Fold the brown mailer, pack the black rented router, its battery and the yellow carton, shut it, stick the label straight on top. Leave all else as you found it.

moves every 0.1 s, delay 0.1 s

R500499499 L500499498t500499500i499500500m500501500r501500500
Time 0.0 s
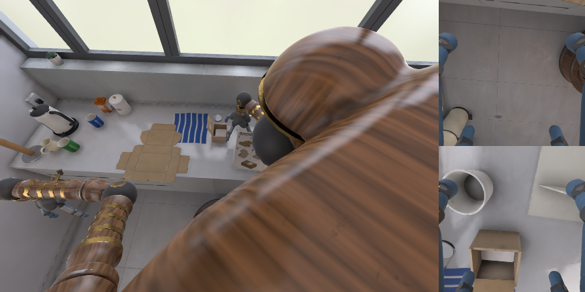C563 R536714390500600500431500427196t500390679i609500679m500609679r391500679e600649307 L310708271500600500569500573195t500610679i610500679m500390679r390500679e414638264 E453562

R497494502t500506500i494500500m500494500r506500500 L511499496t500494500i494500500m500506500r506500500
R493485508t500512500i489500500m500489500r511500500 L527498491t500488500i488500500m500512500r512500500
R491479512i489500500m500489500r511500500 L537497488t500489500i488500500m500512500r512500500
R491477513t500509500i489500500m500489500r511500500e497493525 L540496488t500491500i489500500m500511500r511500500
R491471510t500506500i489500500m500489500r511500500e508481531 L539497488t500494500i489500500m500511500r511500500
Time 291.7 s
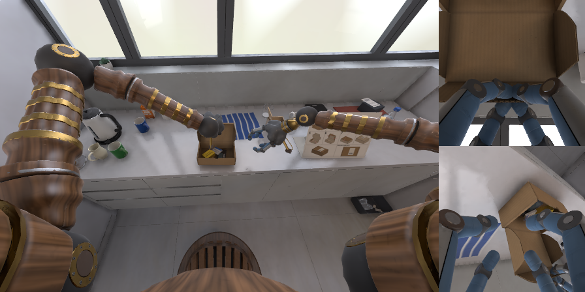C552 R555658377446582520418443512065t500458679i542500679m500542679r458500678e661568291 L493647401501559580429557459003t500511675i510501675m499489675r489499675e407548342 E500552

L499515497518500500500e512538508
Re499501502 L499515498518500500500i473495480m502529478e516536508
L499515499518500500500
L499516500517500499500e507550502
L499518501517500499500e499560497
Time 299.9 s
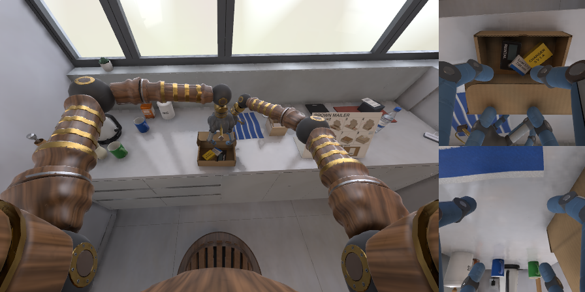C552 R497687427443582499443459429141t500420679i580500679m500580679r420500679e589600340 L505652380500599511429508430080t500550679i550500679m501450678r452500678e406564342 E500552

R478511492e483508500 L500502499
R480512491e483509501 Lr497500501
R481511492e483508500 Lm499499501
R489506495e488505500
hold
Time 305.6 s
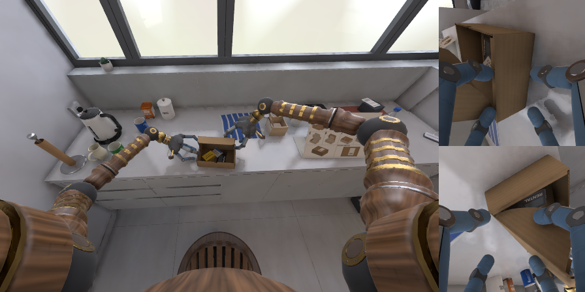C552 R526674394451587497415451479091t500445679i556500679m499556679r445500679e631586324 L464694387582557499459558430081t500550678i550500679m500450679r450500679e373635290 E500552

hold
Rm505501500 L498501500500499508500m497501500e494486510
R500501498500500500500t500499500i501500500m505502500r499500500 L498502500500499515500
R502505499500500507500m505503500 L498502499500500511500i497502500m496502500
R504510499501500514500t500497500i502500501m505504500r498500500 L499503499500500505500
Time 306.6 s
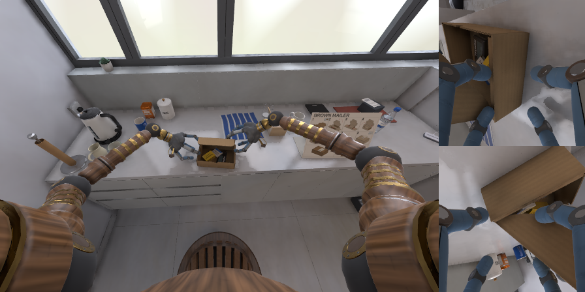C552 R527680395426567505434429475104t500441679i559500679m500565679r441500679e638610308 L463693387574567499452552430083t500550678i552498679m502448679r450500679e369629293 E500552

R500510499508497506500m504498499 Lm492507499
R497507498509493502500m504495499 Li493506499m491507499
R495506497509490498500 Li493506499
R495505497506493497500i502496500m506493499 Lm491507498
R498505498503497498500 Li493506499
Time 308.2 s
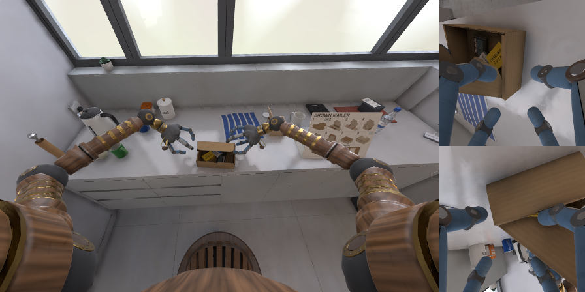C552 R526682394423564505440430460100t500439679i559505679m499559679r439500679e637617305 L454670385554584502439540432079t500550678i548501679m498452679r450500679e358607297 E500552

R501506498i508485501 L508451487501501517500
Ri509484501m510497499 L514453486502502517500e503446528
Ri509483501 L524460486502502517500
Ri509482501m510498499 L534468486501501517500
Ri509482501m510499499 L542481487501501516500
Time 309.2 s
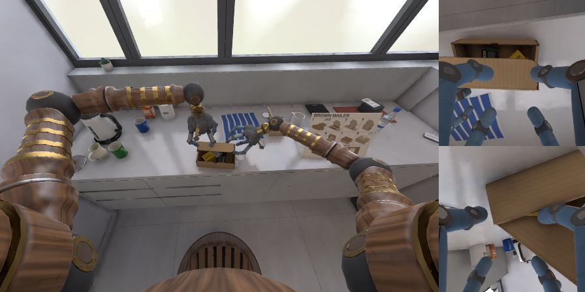C552 R525682394423564505440430461100t500439679i560503679m501559678r439500679e636617305 L487649374503600506424507435081t500550678i550500679m500450679r450500679e387568334 E500552

Ri510478500m508502500 L522509503501501503500
Ri511478500 L510512502502500501500
Ri511477500 L502513499
Ri511476500m508503501 L499512496502500499500
L499511494
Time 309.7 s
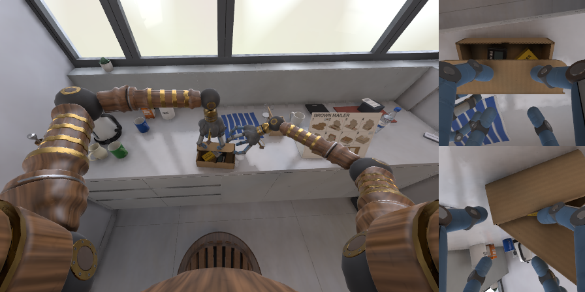C552 R525682394423563505440430461100t500439679i560503679m501559678r439500679e636617305 L493656374500600509424506435081t500550678i549500679m500450679r450500679e395571338 E500552

Ri512476500m507504501 L499511494
Ri512475499 L500512494501501500500e498506499
R503506499m507505501 L500512494502501500500e501505500
R506501500m506505501 L499512495502500500500e501505500
R510495503t500499500i513474499m506506501r499500500e502493502 L499512495i502501501
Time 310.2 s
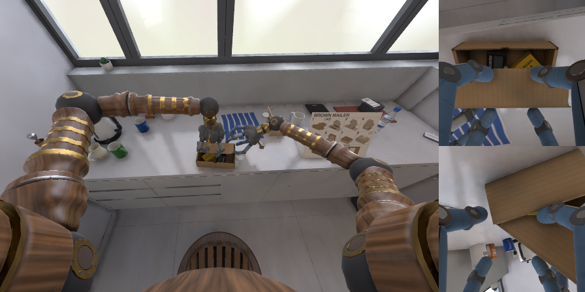C552 R525681394423563505440430461102t500439679i562500679m504561679r439500679e637616305 L493661372501599511424508436083t500550678i550499679m499448679r449499679e394573337 E500552

R512490508504497498500i512476498m503505500 L499509496501500500500
R513488514504497497500t500497500i511479497m496502499r497500500 Li499501500r503502499
R510492520505496496500t500497500i506482496m493501499r497500500 Lt500496499i492500498m502511498r509502498
R507496525505495494500t500495500i502487497m494502500r495500500
R505497528505495494500t500496500i498490498e483486525 Li493500498m503513497
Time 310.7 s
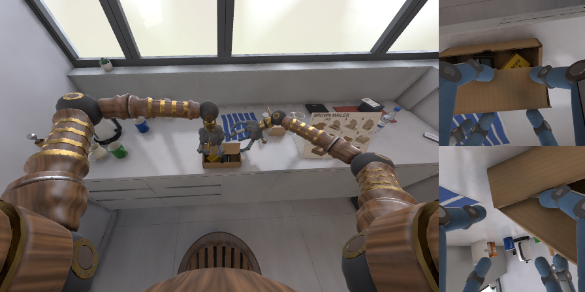C552 R529677402425566504439434456110t500436679i580486679m501565679r436500679e634612311 L493663372502599513424510436085t500547678i546500678m496443680r455499678e393574337 E500552

R504498528506495494500t500495500i495492498m499504500r495500500e481485527 L498502497
R501500527506495494500t500496500i492494498m499504500r496500500 Lt500497500i497500499m505515497r502500499
R495501525505495494500t500495500i493497499m499505500r495500500 Lt500504502i507500502m504503501r492500502
R485505521505495494500t500496500i496499500m500504500r495500500 Li508500503m503499502r492500502
R475508519506495494500t500497500i497500500m500503500 Li509499502m503497501
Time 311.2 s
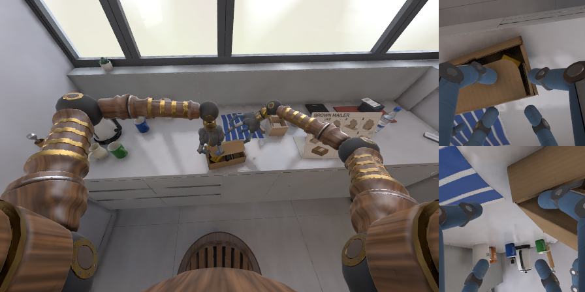C552 R527677415432573503437443447122t500429679i575487677m500571679r430500679e623605323 L493664371501599512424509436076t500548679i547500678m499452679r453500678e393574337 E500552

R466512516506496494500t500496500i500501501m500504500r495500500e465496524 Li507499501m503497500
R461515514506496495500t500497500i500501501r497500500e462497524 Lm503498500
R458517511506497496500t500495500i506501502m500505500r495500500
R457515510505498497500t500498500i502502502m500503500r498500500
R459513506505498497500t500497500i503503502m500504500r496500500 Li499501501
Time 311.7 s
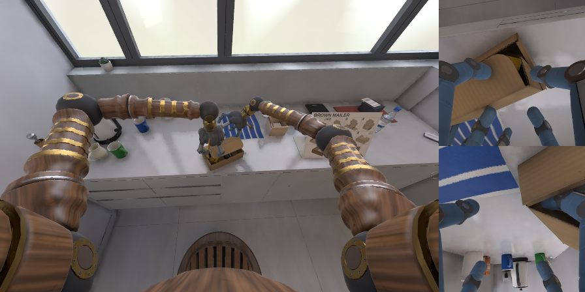C552 R508684423439579502437453438133t500424679i578490678m500576679r424500679e604603334 L493664371501599512424509436080t500550679i554499679m500450679r450500679e393574336 E500552

R461510501504498498500t500497500i502505501m500503500e467502511 Li498501500
R463510498503499498500i502505501m500503500r497500500e468501510 Li497500500
R463511497502500498500t500497500i502506500m500503500r497500500e467503509 Lt500498499i497500499
R462512497502500498500i502506500e466505507 Li497500499
R464511497i501507500e467505506 Li497500499
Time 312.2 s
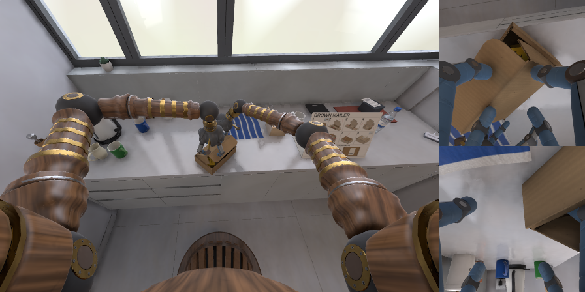C552 R488690423442581503438458434140t500420679i582498679m500580679r420500679e588604339 L493663371501599512424509436080t500550679i552500679m500451679r450500679e393574337 E500552

R478506497i500506500 L500500499
Li498500500
R500499499i499502499
R500499499501500500500i499500499 Lm500498501
Ri499500499
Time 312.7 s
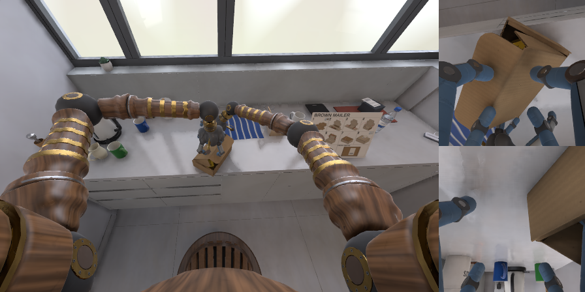C552 R482692423443582504437459434141t500420679i581503679m500580679r420500679e583604340 L493663370501599512424509436080t500549679i549500679m501450679r450500679e393574336 E500552

Ri499499500 Lm499498500
Ri499498500 L500500499500501501500
L503500500498507503500m499499500
Ri499498500 L507500501497513505500
Ri499498500 L509500500497516506500m500499501
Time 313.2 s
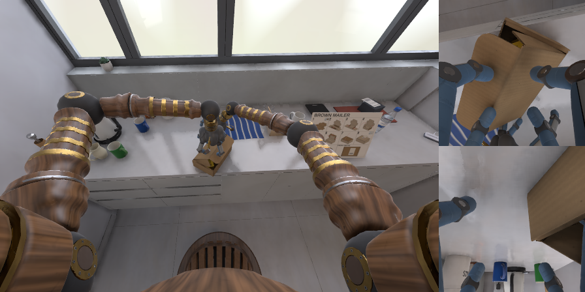C552 R482692423443582504437459434141t500420679i581501678m500580679r420500679e583604340 L495663371499600510417505444080t500549679i549500679m500450679r450500679e397573338 E500552

L508500500498516506500i501500500m500499501
L508500499497516506500
Ri499498501 L508500500497516506500e520494508
L507501499498513505500m501500500e519495507
R501499498 L505503499499509505500e518499506
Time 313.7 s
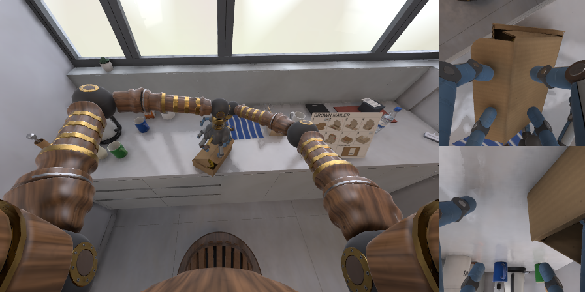C552 R482692423443582504437459434141t500420679i581500679m500580679r420500679e583605340 L498664371491599506405493470080t500549679i550500679m499450679r450500679e406570342 E500552

R503498496 L503505499500505504500e513502504
R506496494 L502506499501502503500e509501503
R508494493
R510492493i501500500
R509489494i502501500 L500499499
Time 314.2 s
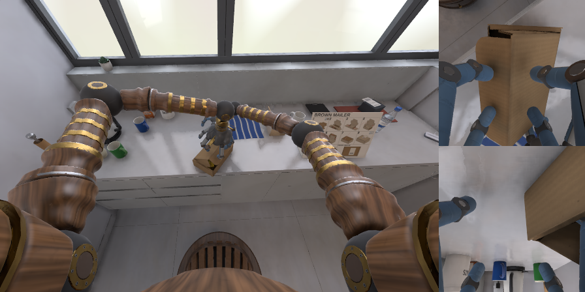C552 R485690420442581504438459433141t500420679i579498679m500580679r420500679e589604338 L499665371487599507404489475079t500549679i550500679m502450679r450500679e410569343 E500552

R509489495i502501499 Lm498499501
R509489496
R510489497i502502499
R509489497
R508489498i501502500 Lm498499500
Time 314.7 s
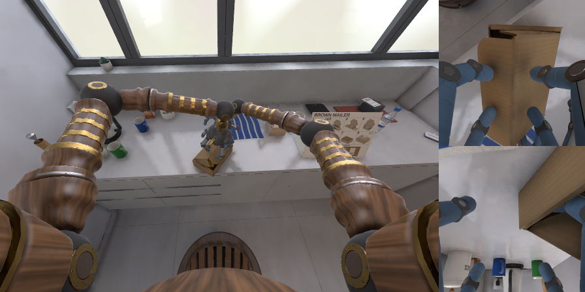C552 R491684419443582504437459434141t500419679i581499679m500580679r420500679e596601338 L499666371487599507404489475080t500549679i550500679m501450679r450500679e410569343 E500552

R507488498e503493501
R507488498i500502500
R508487499
R507487499i499502500
R507487502 Lm497499501
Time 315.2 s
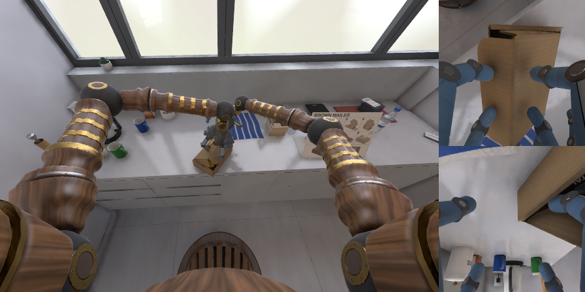C552 R495678419443582504437459434141t500420679i582500679m500580679r420500679e601598337 L499666371487599507404489475080t500549679i550500679m501450679r450500679e410569343 E500552

R508487505
R511487511
R514487517i498501500
R515487521i499499500e487495506
R515489521e486494506
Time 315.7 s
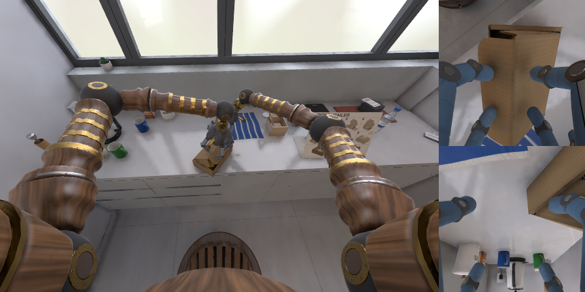C552 R501672427442582504437459434141t500420679i580501679m500580679r420500679e600595338 L499666371487599507404489475080t500549679i550500679m500450679r450500679e410569344 E500552

R508493513e488495505
R502498503e492501502
R500499499e495502501 Lm497498500
hold
hold
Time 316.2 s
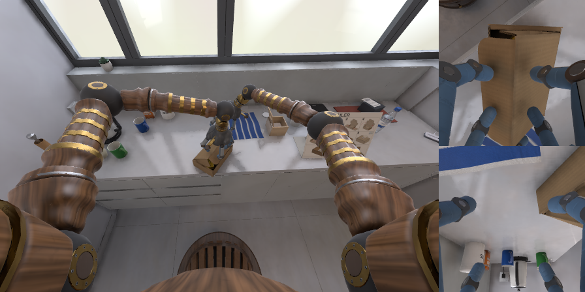C552 R504670430442582504437459434141t500420679i580500679m500580679r420500679e598593339 L499666371487599507404489475080t500549679i550500679m499450679r450500679e410569343 E500552

R500507504501500493500 Lm498499500
R499515509503499486500
R497517512503498483500 Lm499500500
R499517512503498482500
R499517511503499482500
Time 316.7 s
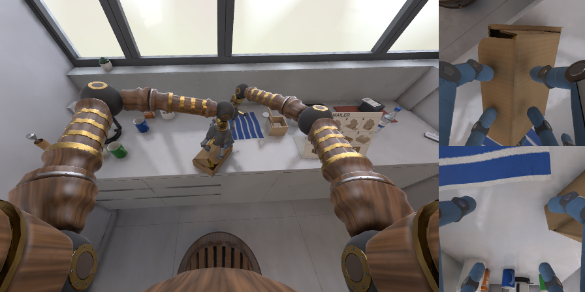C552 R505679436465593506431479431141t500420679i580500679m500580679r420500679e585589344 L499666371487599507404489475081t500549679i550500679m499449679r450500679e410569343 E500552

R499517510503499483500
R498519504503499485500e456498505 Lm499501500
R496520497503499488500
R496519491502499493500
R496518486501500497500 Lm499502500
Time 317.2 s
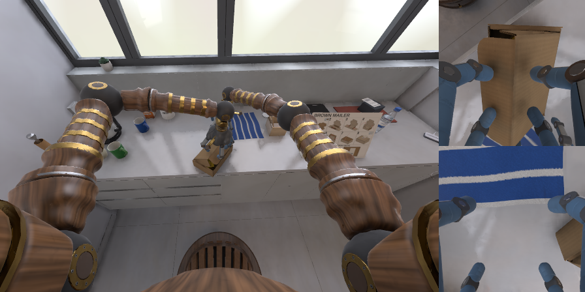C552 R504690437484598509430495429141t500420679i580500679m500580679r420500679e569588346 L499666371487599507404489475081t500549679i550500679m499449679r450500679e410569343 E500552

R496516485
R496515484 Lm500503500
R498510486
R501505488
R503501490
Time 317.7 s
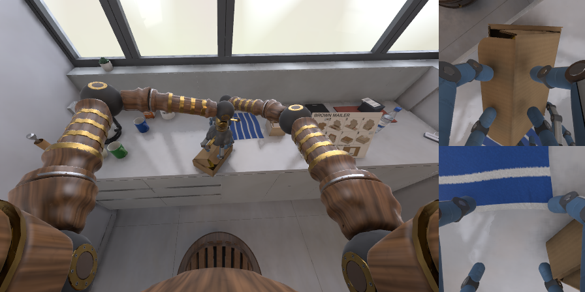C552 R503697430485598510429496429141t500420679i580500679m500580679r420500679e574591345 L499666371487599507404489475081t500549679i550500679m500449679r450500679e410569343 E500552

R504499492e503499500 Lm500503500
R505498496500500499500 L499500499500502501500
R508499499 L499500499500504501500
R511500500500500498500 L499500499500507500500
R514500501500500498500 L499500499500510500500m500503499
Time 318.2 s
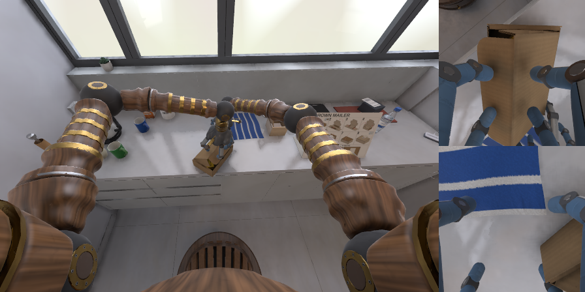C552 R507697429487599510429498430143t500420679i580500679m498582679r420500679e577589345 L499666371488599509402490483080t500549679i550500679m500450679r450500679e410569343 E500552

R515501501500499498500m502498500 L499500499500511501500
R517501501500499497500 L499500499500511501500
R518501500500500497500m503498500 L499500499501512500500
R518501499500500497500m503498500 L499500499501512500500m499501500
R518501498500499497500e501500500 L499500499500512500500
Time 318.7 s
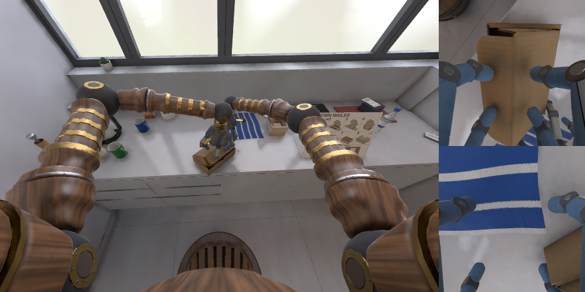C552 R515698430492599509429500430142t500420679i580500679m499581679r420500679e580589345 L499666371490599512401489504078t500549679i550500679m501452678r450500679e408568343 E500552

R518501497500499497500m504498500e502499500 L499500499500512500500m499500500
R518501496499499498500m504498500e504501499 L498500499500512501500
R517502496499499498500m504498500e502502499 L499500500500512501500
R517501495499499498500 L499500500500512500500m498500500
R517501494499499498500 L499500500500512500500m498500501
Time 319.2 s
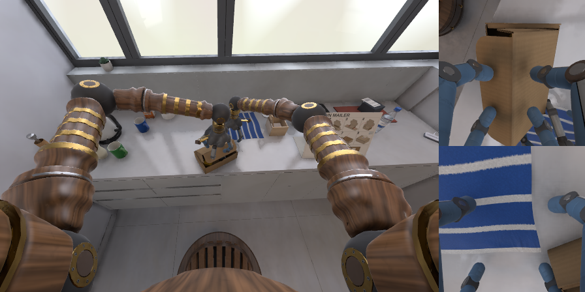C552 R525699428496600507429501430141t500420679i580500679m500580679r420500679e584588344 L498666371493599513404489528079t500549679i550500679m501451678r450500679e405567342 E500552

R517501493499499498500 L499500500501511500500e499497500
R516501492499499498500 L499500500501511500500m498501501
R516500491499499498500 L498499500500512500500m497501500
R515500491499499499500 L499499500500512500500
R515501490498499499500m502501500e505500498 L499500500501512500500
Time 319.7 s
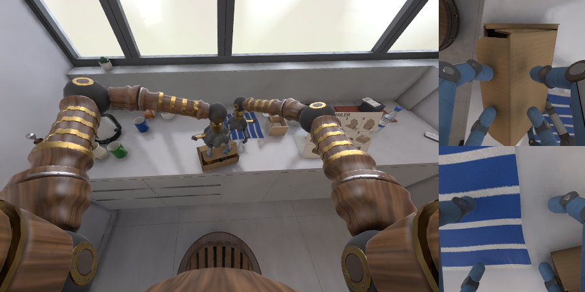C552 R534699425499600504429502430140t500420679i580500679m501579679r420500679e591587343 L498665371497599514413490549080t500549679i550500679m500450679r450500679e403565341 E500552

R515501489498499499500 L499500500501512501500
R513500489m501502500 L499500500500511501500
R511500490498500500500 L500500499500509500500m498502500
R509500492m501502500 L500500500501507500500
R505500493499499500500m501502500 L499500500501505500500
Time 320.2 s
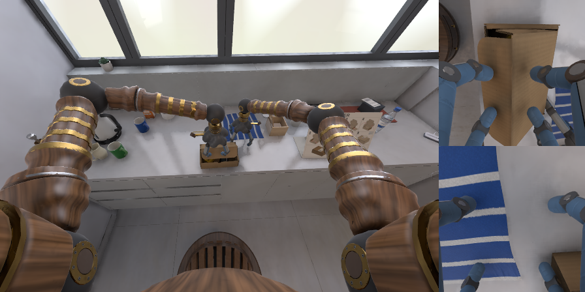C552 R541700420499600501429500430140t500419679i580500679m500579679r420500679e597587341 L498666372499599515425489565080t500549679i550500679m499450679r450500679e401564340 E500552

R503499495m502503500 L499500499500502500500
Lm499502499
R500499499
hold
hold
R495499502500499500500
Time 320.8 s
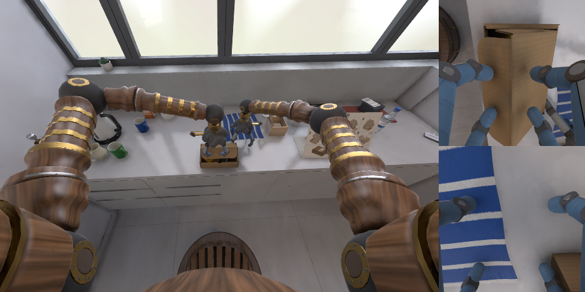C552 R542700419500600500429500429141t500419679i580500679m500580679r420500679e598587341 L497666372500599515426490567080t500549679i550500679m499450679r450500679e401564340 E500552

R491499505500498500500
R488499506500497500500m499500500 L499500500
R486499507501497500500 Lm500502500
R476499504m498499500e473503507
R465498501m499499500
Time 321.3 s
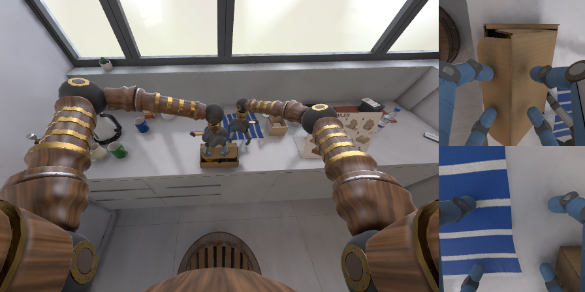C552 R534701423499600500432499427142t500420679i580500679m500581679r420500679e589588343 L497666372500599515426490567080t500549679i550500679m500450679r450500679e400564340 E500552

R459498499
R459499497
R463499495e467504505
R470499493500499500500 L500501499
R480498493 L501505495504501501500m500503500
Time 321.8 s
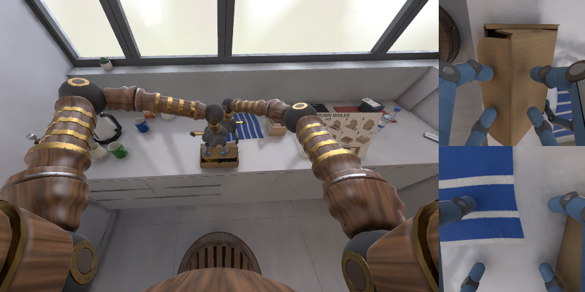C552 R513700421500600500432500426142t500420679i580500679m500581679r420500679e574589346 L498666372500599515426490567080t500549679i550500679m500450679r450500679e401565340 E500552

R488498492 L502509491507501501500
R495499494 L502512493508500501500e503504502
R499499497e496504499 L501514498508500500500e504506502
Re494502500 L500515502508500500500
L499515503507500501500
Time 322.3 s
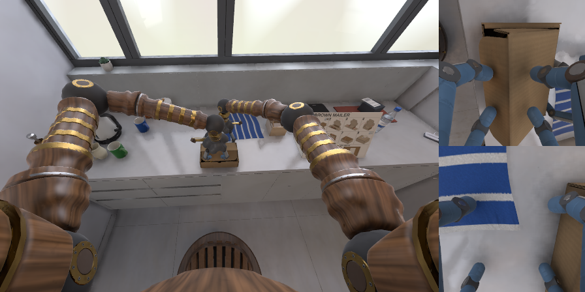C552 R510700420500600500432500426141t500420679i580500679m499580679r420500679e573589346 L498673371500596528427481566079t500549679i551499679m501451679r450500679e402567341 E500552

L499515503506500501500i499501500m498501500
L500513503505500500500
Rm501501500 L500513500501500500500
L500511498497499500500
L500506497491499500500i498502500m497502500
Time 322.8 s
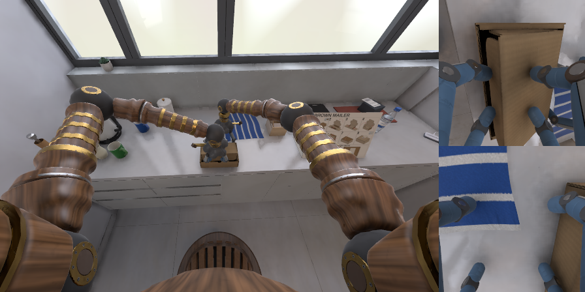C552 R510700420500600500432500426141t500419679i580500679m499580679r420500679e573589346 L498680371500596529427480565081t500549679i551499679m501449679r449501679e403572341 E500552

Rm502501499 L500502497485500500500
L500501496482500500500m497503499r502498500e506501502
L501503494482500500500
Rm501502500 L502506493486501500500r504497499
R501497499 L501510493491501500500i500499500m501500500
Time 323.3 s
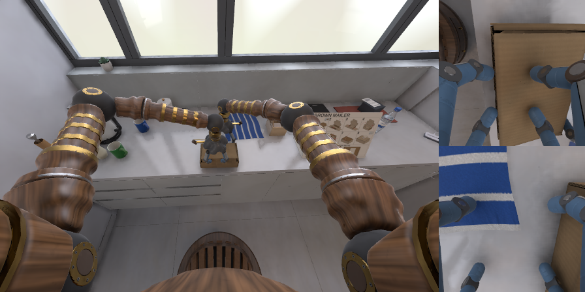C552 R510700419500600500432500426141t500419679i580500679m500580678r420500679e573588346 L498682368500600504427498568078t500550679i549501679m498452679r449501679e404574341 E500552

R500492503 L500509495m501499500
R501485507t500502500i498500500m500498500r502500500 L500506497
R505478506t500505500i493500500m499492500r506500500 L500506498r502499500
R510475503t500511500i484500500m499483500r516500500 L500506499m501499500
R513474500t500503500i497500500m499497500r503500500
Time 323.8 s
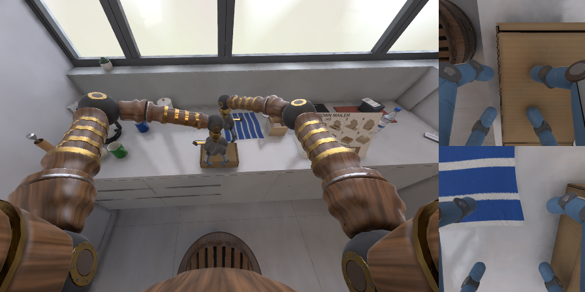C552 R512692422500600500432500426130t500424679i574500679m500574679r425500679e576584346 L498686367500600500427500568079t500549678i549500679m500451679r452499678e405577341 E500552

R514473498t500507499i489500499m500489499r511500499e512485501 L501499499t500501501r500501501
R516474497t500499500i503500500m500503500r497500500e514485500 L500492499
R515474497t500501500i500500501m500499500r501500500e512485500 L500483499
R515474496t500501500i503500500r498500500 L500476498r499501500
R515473497t500503500i498500500m500498500r502500500 L499473495e497485500
